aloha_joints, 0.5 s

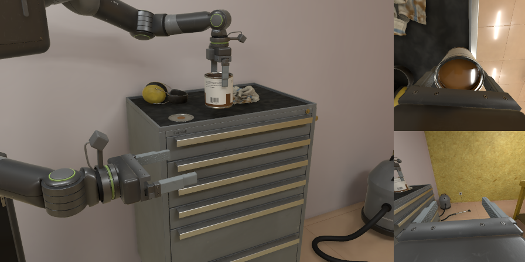R joints 16 -4 73 89 -50 -93, 609 -6 97, 57 82 0, 82 -57 0, 110. L joints 9 68 82 67 -95 38, 430 606 137, 1 0 -100, 69 -72 1, 101. Torso joints 915. Camera 932 -539 395, -43 83 -34, 89 46 -1
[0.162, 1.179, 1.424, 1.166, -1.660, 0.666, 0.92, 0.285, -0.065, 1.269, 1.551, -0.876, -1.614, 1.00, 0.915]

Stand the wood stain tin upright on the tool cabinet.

[-0.047, 1.290, 1.384, 1.300, -1.468, 0.571, 0.78, 0.288, -0.063, 1.263, 1.556, -0.875, -1.618, 1.00, 0.915]
